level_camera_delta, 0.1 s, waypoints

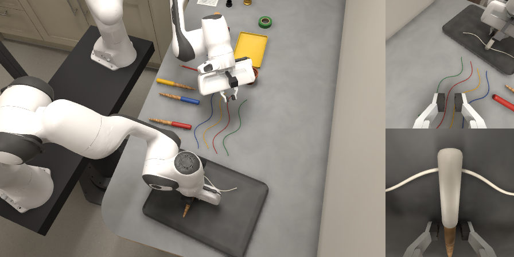R -67 1106 349, 0 100 0, 92 0 -38, 32. L 75 966 656, 20 70 -68, -96 0 -28, 14. Camera 1124, -5 87 48, 100 6 0

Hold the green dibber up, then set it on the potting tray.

R500460500500500500503 L501500501500500500500
